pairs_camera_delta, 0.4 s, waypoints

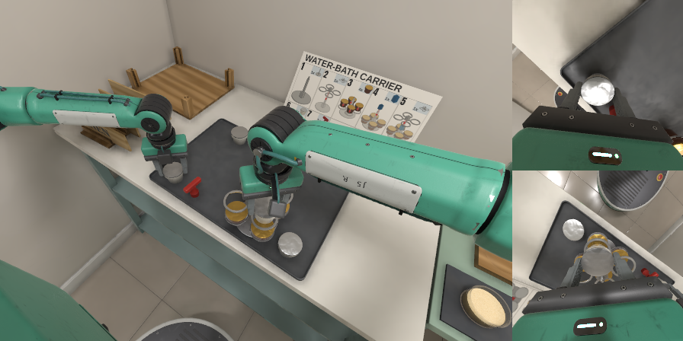R 22 78 536, -5 63 77, -98 12 -17, 58. L -248 -1 735, -5 63 78, 98 -11 16, 58. Base. Camera 628, 6 -63 -77

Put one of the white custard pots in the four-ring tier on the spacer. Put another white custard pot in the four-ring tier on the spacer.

R: position x=+0 y=+5 z=+6 rotation rx=+0.1 ry=+0.0 rz=+0.0 grip=-5 | L: position x=+0 y=+0 z=+0 rotation rx=+0.0 ry=+0.0 rz=+0.0 grip=-5 | base forward=+0 left=+0 turn_left=+0.0
